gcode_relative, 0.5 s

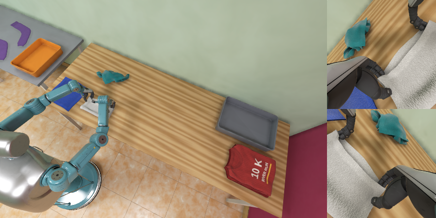R 662 -136 29, -34 -3 -94, 93 9 -34, 42, tips 15 18 124, 21 75 125, 4 76 125. L 668 77 28, -34 5 -94, -93 14 34, 42, tips 15 -18 125, 21 -75 125, 4 -76 125. Base. Camera 251 -697 1296, 43 11 -90, 40 -91 8

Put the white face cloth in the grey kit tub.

T1 G91 G1 X2.5 Y-0.2 Z0.1 A0.3 B-2.3 C0.0 S41.7
T2 G91 G1 X2.9 Y-0.5 Z0.1 A-0.3 B-2.2 C0.0 S41.8
